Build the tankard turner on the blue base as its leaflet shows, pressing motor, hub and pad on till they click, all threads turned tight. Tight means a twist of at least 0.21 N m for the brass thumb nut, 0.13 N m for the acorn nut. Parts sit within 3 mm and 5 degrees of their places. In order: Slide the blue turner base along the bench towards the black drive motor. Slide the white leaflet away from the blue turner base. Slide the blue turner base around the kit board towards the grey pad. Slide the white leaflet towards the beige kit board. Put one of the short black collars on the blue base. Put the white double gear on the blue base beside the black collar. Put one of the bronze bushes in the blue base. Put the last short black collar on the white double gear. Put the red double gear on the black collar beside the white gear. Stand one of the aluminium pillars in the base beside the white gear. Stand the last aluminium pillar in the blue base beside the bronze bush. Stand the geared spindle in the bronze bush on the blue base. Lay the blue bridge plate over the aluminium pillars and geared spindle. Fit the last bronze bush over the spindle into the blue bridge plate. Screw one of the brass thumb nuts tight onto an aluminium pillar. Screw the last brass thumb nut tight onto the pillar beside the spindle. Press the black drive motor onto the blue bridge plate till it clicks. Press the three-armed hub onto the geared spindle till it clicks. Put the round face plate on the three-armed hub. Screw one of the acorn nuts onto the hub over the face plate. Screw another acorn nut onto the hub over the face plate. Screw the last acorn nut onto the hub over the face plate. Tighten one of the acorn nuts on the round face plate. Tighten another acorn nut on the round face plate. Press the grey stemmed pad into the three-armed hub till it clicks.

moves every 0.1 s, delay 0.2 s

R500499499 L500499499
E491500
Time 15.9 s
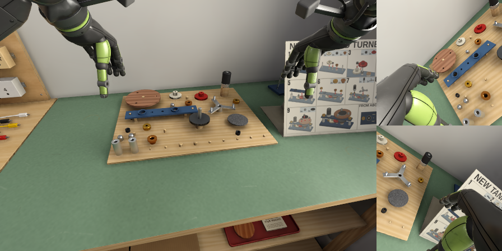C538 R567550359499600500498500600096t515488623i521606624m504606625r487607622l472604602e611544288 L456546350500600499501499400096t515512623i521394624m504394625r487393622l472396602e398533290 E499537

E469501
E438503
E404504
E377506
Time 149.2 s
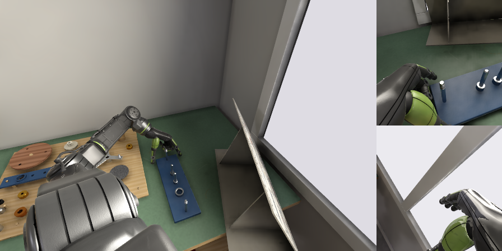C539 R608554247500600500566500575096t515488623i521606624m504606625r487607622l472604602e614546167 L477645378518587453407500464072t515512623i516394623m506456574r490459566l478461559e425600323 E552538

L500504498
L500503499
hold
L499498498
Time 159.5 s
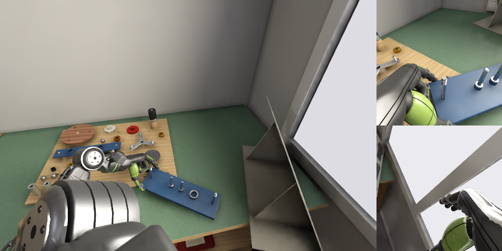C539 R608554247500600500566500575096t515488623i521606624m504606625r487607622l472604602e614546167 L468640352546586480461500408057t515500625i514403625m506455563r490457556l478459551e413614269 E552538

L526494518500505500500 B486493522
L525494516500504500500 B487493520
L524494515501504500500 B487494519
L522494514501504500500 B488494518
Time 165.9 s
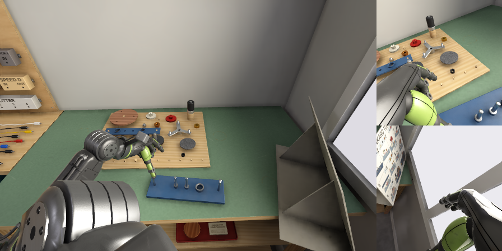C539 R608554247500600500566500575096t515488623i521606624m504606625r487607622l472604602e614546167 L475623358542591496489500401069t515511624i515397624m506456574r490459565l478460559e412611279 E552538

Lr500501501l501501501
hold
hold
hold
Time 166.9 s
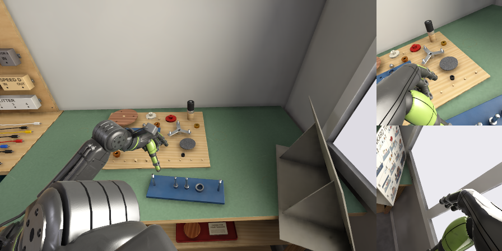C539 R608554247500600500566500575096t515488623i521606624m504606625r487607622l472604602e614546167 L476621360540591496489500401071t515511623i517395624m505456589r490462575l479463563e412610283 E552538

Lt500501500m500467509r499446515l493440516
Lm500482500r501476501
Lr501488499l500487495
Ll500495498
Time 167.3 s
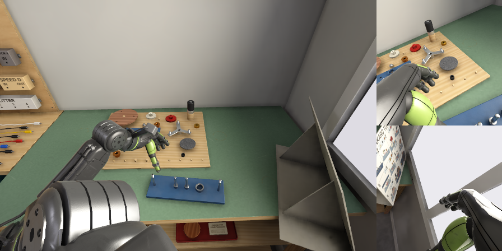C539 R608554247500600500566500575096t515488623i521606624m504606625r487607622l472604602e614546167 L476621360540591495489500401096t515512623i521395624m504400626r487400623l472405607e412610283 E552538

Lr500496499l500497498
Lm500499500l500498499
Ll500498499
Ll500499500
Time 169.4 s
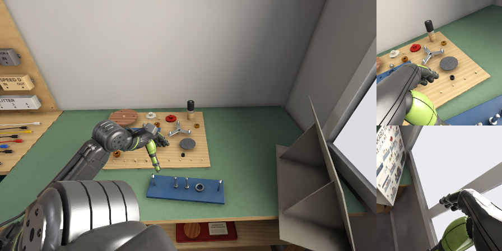C539 R608554247500600500566500575096t515488623i521606624m504606625r487607622l472604602e614546167 L476621360540591496489500401096t515512623i521395624m504394626r487393621l472397603e412610283 E552538

L535499506500502499500t500484501i500516501r500512500l500510505
L546499508500503499500t500487500i501512500m500511500r500512500l500511504
L552499509500503499500t500491500i501509500m500511500r500512500l500511502
L554498508500502499500t500488500i500512500m500512500r500512500l500512501
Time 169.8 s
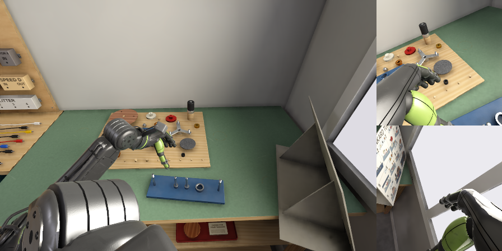C539 R608554247500600500566500575096t515488623i521606624m504606625r487607622l472604602e614546167 L488621362541591494486500401075t515497625i520410626m504405626r488405622l472407608e416611295 E552538

L554499504500502498500t500486500i500512500m500512500r500512500l500512500
L555500500500503498500i500510500m500512500r500512500l500504500
L553501495501503498500t500498500m500507500r500505500l500504500
L553501489501503497500t500498500i500503500m500506500r500505500
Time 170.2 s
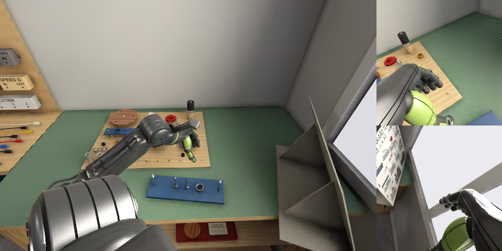C539 R608554247500600500566500575096t515488623i521606624m504606625r487607622l472604602e614546167 L511621365542590492482500402049t515484625i521422626m504418626r488419622l472422609e427611314 E552538

L551503482501503497500t500497499i500503499m500501499
L550504477501503497500t501481496i499510498m500505499
L549505474501503496500t500494499i500504499m500502499
L548505472501503496500t501486497i500507499m500506499
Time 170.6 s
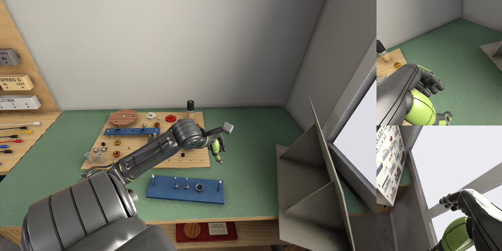C539 R608554247500600500566500575096t515488623i521606624m504606625r487607622l472604602e614546167 L534623360544589491478501402038t515480624i521428625m504425625r488425622l472424609e443615321 E552538

L544506472501503497500t499510502i500494501m500499501
L539508472501503497500i500494501m500499501
L530510472501504497500t499511502
L523511472501505497500
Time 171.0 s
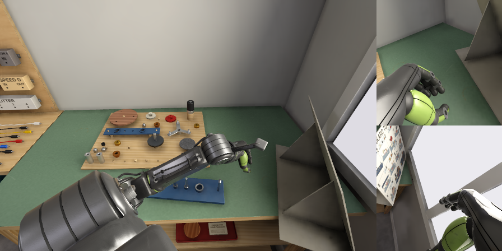C539 R608554247500600500566500575096t515488623i521606624m504606625r487607622l472604602e614546167 L554625348548587490474504404027t515472623i521431625m504428625r488426622l472424609e459623318 E552538

L516511475501505498500
L511512477501505498500
L509511479501505498500e499505491
L509511479501504498500e500504492
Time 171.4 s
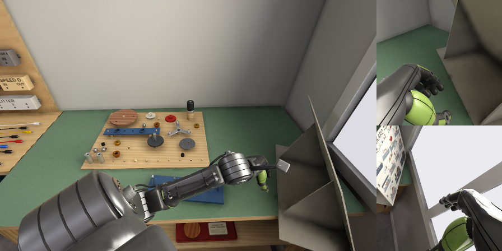C539 R608554247500600500566500575096t515488623i521606624m504606625r487607622l472604602e614546167 L564630337550586488467506406038t515479624i521427625m504427625r488426622l472424609e463627313 E552538

L508510482501503498500
L506508485501503499500
L503504491
hold
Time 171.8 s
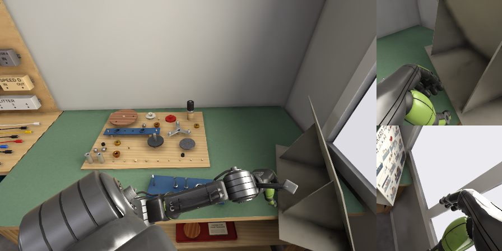C539 R608554247500600500566500575096t515488623i521606624m504606625r487607622l472604602e614546167 L568635329551585487462509408038t515480624i521427625m504427625r488426622l472424609e464628309 E552538

hold
hold
L499499500
hold
L498499500
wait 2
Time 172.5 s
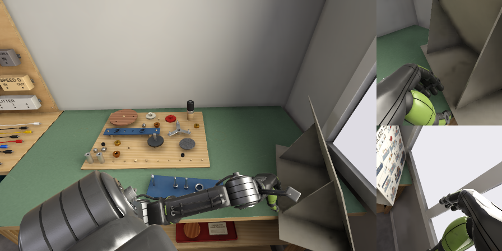C539 R608554247500600500566500575096t515488623i521606624m504606625r487607622l472604602e614546167 L569636327551585487461509408038t515480624i521427625m504427625r488426622l472424609e464629309 E552538

hold
L505501498499500499500
L511502495
L514502494498499500500
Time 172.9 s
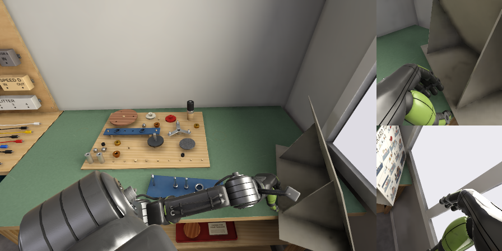C539 R608554247500600500566500575096t515488623i521606624m504606625r487607622l472604602e614546167 L570636327552585486461509408038t515480624i521427625m504427625r488426622l472424609e464629309 E552538

L514502494498498500500
L513503494
L514503493499499499500
L513502494499499499500
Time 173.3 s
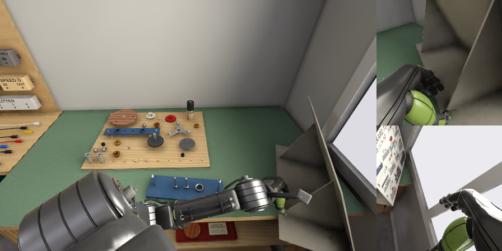C539 R608554247500600500566500575096t515488623i521606624m504606625r487607622l472604602e613546167 L576638325552584485463506407038t515480624i521427625m504427625r488426622l472424609e471630306 E552538

L510502495499499500500
L506500497
hold
hold
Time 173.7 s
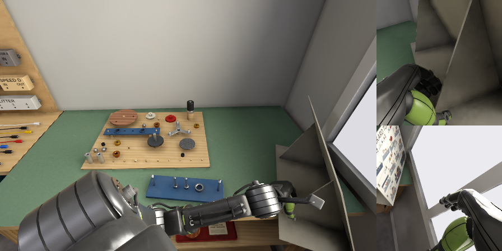C539 R608554247500600500566500575096t515488623i521606624m504606625r487607622l472604602e613546167 L581639323552584485464505407038t515480624i521427625m504427625r488426622l472424609e476631304 E552538

hold
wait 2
L498500501
hold
hold
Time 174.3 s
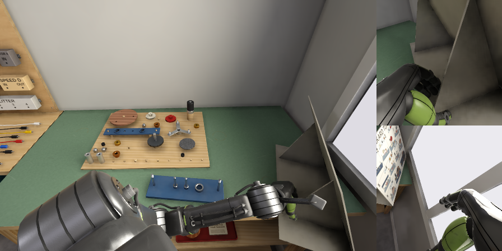C539 R608554247500600500566500575096t515488623i521606624m504606625r487607622l472604602e613546167 L581639323552584485464505407038t515480624i521427625m504427625r488426622l472424609e476631304 E552538

hold
Lt500494500i500504500m500505500r500505500l500505500
hold
Li500505500m500505500r500505500l500505500
Lt500496500i500505500m500505500r500505500l500505500
Lt500496500m500505500r500505500l500505500
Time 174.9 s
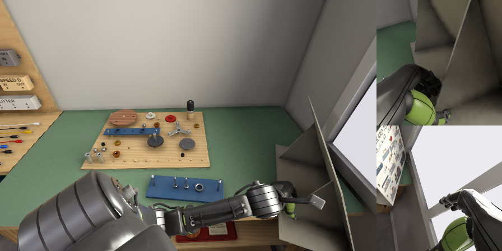C539 R608554247500600500566500575096t515488623i521606624m504606625r487607622l472604602e613546167 L581639323552584485464505407029t515475624i521430625m504431625r488430622l472428609e475631304 E552538

Lt500496500i500505500m500505500r500505500l500505500
Lt500496500i500505500m500505500r500505500l500506500
Lt500496500i500505500m500505500r500505500l500506500
Lt500496500i500505500m500505500r500505500l501506500
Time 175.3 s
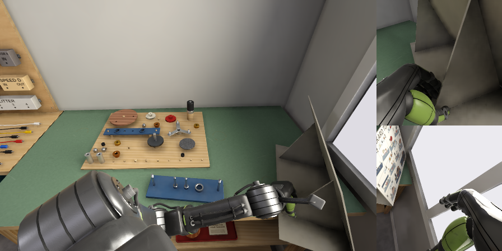C539 R608554247500600500566500575096t515488623i521606624m504606625r487607622l472604602e613546167 L581639323552584485464505407019t515470624i521436625m504437625r488436622l472434609e475631304 E552538

Lt500496500i500505500m500506500r500505500l501506500
Lt500496500i500505500m500506500r500505500l500506500
Lt500496500i500505500m500506500r500505500l500506500
Lt500495500i500505500m500505500r500505500
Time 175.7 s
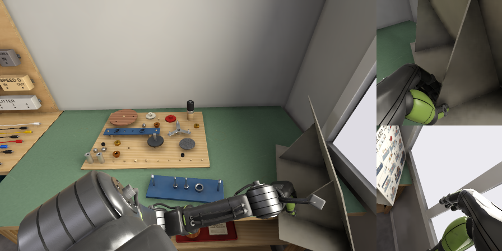C539 R608554247500600500566500575096t515488623i521606624m504606625r487607622l472604602e613546167 L581639323552584485464505407008t515466624i521442625m504443626r488442622l473442609e475631304 E552538

Lt500501500i500505500r500505500
Lt500495498i500502499m500501499r500506500l500504500
Lt502480492i499508496m500505497
Lt504466483i499515492m501508495
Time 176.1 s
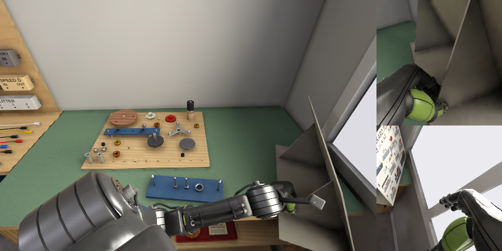C539 R608554247500600500566500575096t515488623i521606624m504606625r487607622l472604602e614546167 L581639323552584485464505407002t515464625i521447626m504448626r488448622l472447609e476631304 E552538

Lt506462479i499519490m501510494
Lr501506497
L496498502t505464480i497519490m500512494l500501500
L491498505500502499500i499520490r501506497
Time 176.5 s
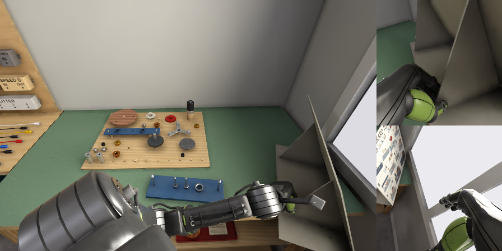C539 R608554247500600500566500575096t515488623i521606624m504606625r487607622l472604602e614546167 L581640323552584485464505407000t516460623i521448625m505449625r487451622l472450610e475631304 E552538

L484498510499505499500m501512493r501504498
L477499516499507500500
L474499521500508500500e468487525
L474499525500510500500
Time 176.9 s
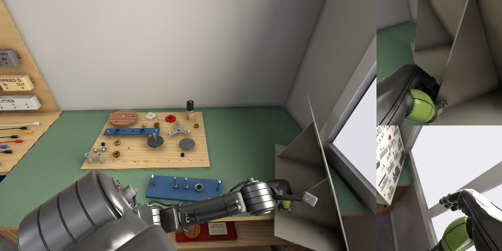C539 R608554247500600500566500575096t515488623i521606624m504606625r487607622l472604602e613546167 L576639326552583482459505409000t515460623i520448625m501449625r487453621l472451610e467629309 E552538

L475499528499511500500
L478499531499511500500
L482498530500510500500
L486498527500508500500
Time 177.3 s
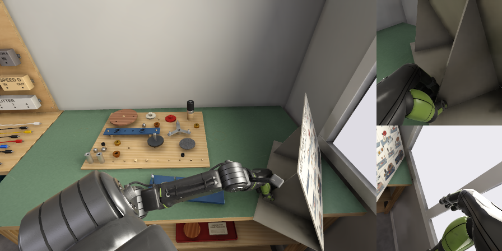C539 R608554247500600500566500575096t515488623i521606624m504606625r487607622l472604602e614546167 L566639336548584474446505416000t515460623i520448625m501449625r488453621l472451610e454620320 E552538

L490498521499506500500
L493498515499505500500
L495498509500503500500
Lt505464480m504513493
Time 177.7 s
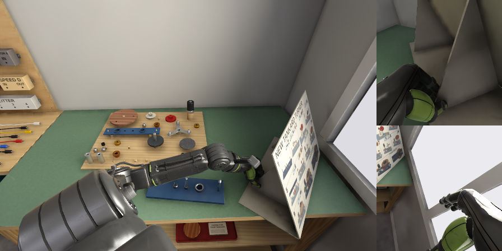C539 R608554247500600500566500575096t515488623i521606624m504606625r487607622l472604602e614546167 L561639346545583468436505423000t515460623i520448625m501449625r488453621l472451610e449612327 E552538

hold
hold
hold
hold
L500499498
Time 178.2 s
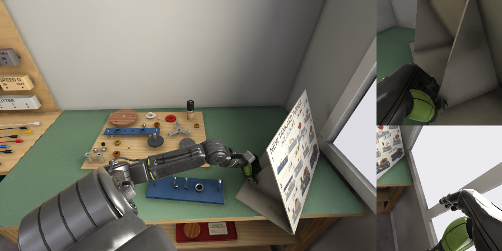C539 R608554247500600500566500575096t515488623i521606624m504606625r487607622l472604602e614546167 L560639348544584468435505424000t515460623i520448625m501449625r488453621l472451610e448612328 E552538

hold
Lt504465480m504514491
hold
hold
L498498504500501500500m502513492r501503499
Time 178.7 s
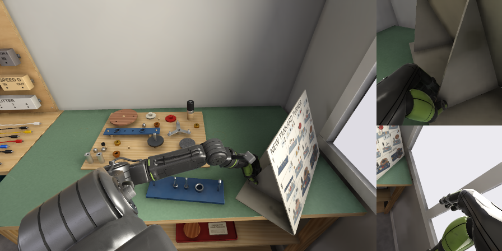C539 R608554247500600500566500575096t515488623i521606624m504606625r487607622l472604602e614546167 L560639348544584468435505424000t515460623i520448625m503449625r488453621l472451610e448612328 E552538

L496498509500503500500
L494498515499505500500
L492499520499506500500m500512493
L491499525500508500500
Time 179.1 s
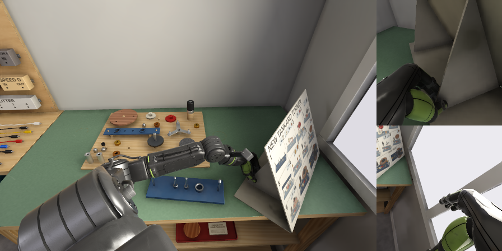C539 R608554247500600500566500575096t515488623i521606624m504606625r487607622l472604602e614546167 L559639351543583465431505427000t515460623i520448625m506449625r488453621l472451610e447609330 E552538

L491498529500509500500
L491498531500509500500m503513492
L491498532500509500500
L492498530500509500500
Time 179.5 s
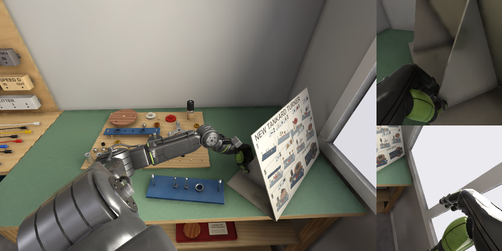C539 R608554247500600500566500575096t515488623i521606624m504606625r487607622l472604602e614546167 L555639363538584460422505437000t515460623i520448625m502449625r488453621l472451610e449603335 E552538

L494498529500509500500
L495498527500508500500
L496498522500506500500
L497498515500504501500m504514491
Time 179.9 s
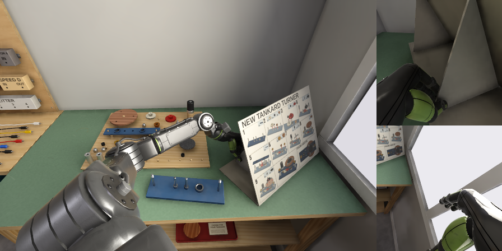C539 R608554247500600500566500575096t515488623i521606624m504606625r487607622l472604602e614546166 L552639376532583455415506448000t515460623i520448625m501450625r488453621l472451610e457602338 E552538

L498498509500503501500
L498498504500502500500
Lt503465480m502513492
hold
